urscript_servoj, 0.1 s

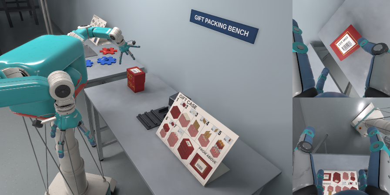R joints 126 100 -116 122 -67 86 129, 337 -397 387, -1 1 -100, 0 100 1, 126, tips 0 -73 123, 72 0 123, 0 72 123, -72 0 123. L joints -40 77 43 135 -121 86 -22, 287 565 297, 39 37 -84, 69 -72 0, 89, tips 0 52 123, 96 0 109, 0 -51 123, -96 0 108. Torso joints 606. Base. Camera 672 -862 916, -14 82 -56, 98 20 4
servoj([2.1978, 1.7443, -2.0160, 2.1249, -1.1706, 1.4946, 2.2464]) # right
rq_move(0) # right
set_thumb([0.000, -0.073, 0.123]) # right
set_index([0.072, 0.000, 0.123]) # right
set_middle([0.000, 0.072, 0.123]) # right
set_ring([-0.072, 0.000, 0.123]) # right
servoj([-0.6931, 1.3470, 0.7539, 2.3558, -2.1136, 1.5057, -0.3786]) # left
rq_move(75) # left
set_thumb([0.000, 0.052, 0.123]) # left
set_index([0.096, 0.000, 0.109]) # left
set_middle([0.000, -0.051, 0.123]) # left
set_ring([-0.096, 0.000, 0.108]) # left
set_torso([0.606])
set_base([0.000, 0.000, 0.0000])

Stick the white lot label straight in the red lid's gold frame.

servoj([2.1986, 1.7443, -2.0154, 2.1242, -1.1698, 1.4953, 2.2462]) # right
servoj([-0.6965, 1.3435, 0.7786, 2.3774, -2.0994, 1.5310, -0.3700]) # left
rq_move(73) # left
set_index([0.097, 0.000, 0.108]) # left
set_ring([-0.096, 0.000, 0.109]) # left
set_base([0.000, 0.000, -0.0001])
